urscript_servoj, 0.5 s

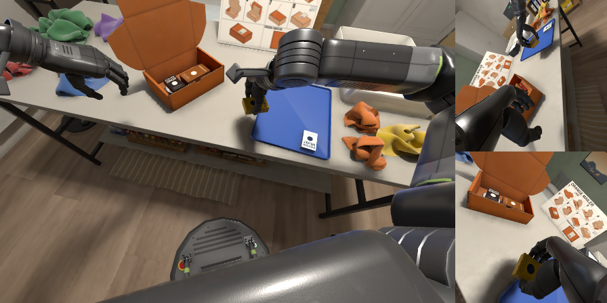R joints 105 54 -91 127 59 -82 77, 478 -183 885, 0 0 -100, 100 -3 0, 45, tips 16 14 124, 20 74 125, 4 75 125, -13 75 121, -28 71 109. L joints 90 53 -64 99 99 -72 -40, 538 195 931, 23 4 -97, -18 98 0, 42, tips 15 -18 124, 21 -75 125, 4 -75 125, -12 -75 121, -28 -77 109. Torso joints 183. Base. Camera 144 -17 1246, 46 -14 -88, -22 -97 4
servoj([1.8351, 0.9453, -1.5889, 2.2174, 1.0309, -1.4268, 1.3434]) # right
rq_move(135) # right
set_thumb([0.016, 0.014, 0.124]) # right
set_index([0.020, 0.074, 0.125]) # right
set_middle([0.004, 0.075, 0.125]) # right
set_ring([-0.013, 0.075, 0.121]) # right
set_little([-0.028, 0.071, 0.109]) # right
servoj([1.5654, 0.9328, -1.1140, 1.7270, 1.7281, -1.2493, -0.7017]) # left
rq_move(143) # left
set_thumb([0.015, -0.018, 0.124]) # left
set_index([0.021, -0.075, 0.125]) # left
set_middle([0.004, -0.075, 0.125]) # left
set_ring([-0.012, -0.075, 0.121]) # left
set_little([-0.028, -0.077, 0.109]) # left
set_torso([0.183])
set_base([0.000, 0.000, 0.0000])

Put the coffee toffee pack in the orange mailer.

servoj([1.8338, 0.6265, -1.5766, 1.8437, 1.1036, -1.2626, 1.0736]) # right
rq_move(175) # right
set_thumb([0.016, 0.031, 0.122]) # right
set_index([0.020, 0.063, 0.123]) # right
set_middle([0.004, 0.071, 0.124]) # right
set_ring([-0.012, 0.073, 0.121]) # right
set_little([-0.027, 0.070, 0.109]) # right
servoj([1.5675, 0.9353, -1.1122, 1.7313, 1.7292, -1.2504, -0.6991]) # left
set_base([0.000, 0.000, -0.0004])
